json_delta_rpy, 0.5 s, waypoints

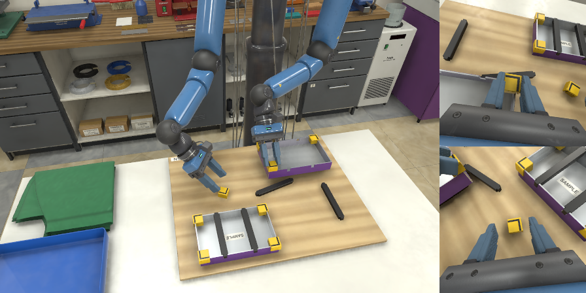R 542 -238 74, 23 63 -74, 94 -34 0, 56. L 493 -60 99, 73 10 -67, 14 -99 0, 29. Base. Camera 1213 -245 840, -74 2 -68, 4 100 -2

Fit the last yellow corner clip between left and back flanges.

{"right": {"position": {"x": 6.1, "y": 13.3, "z": -35.0}, "rotation": {"roll": 0.1, "pitch": 0.3, "yaw": 0.6}, "grip": 0.17}, "left": {"position": {"x": 0.2, "y": -0.7, "z": -11.3}, "rotation": {"roll": 0.3, "pitch": -0.4, "yaw": 0.4}, "grip": 0.00}, "base": {"forward": 0.1, "left": 0.0, "turn_left": 0.0}}
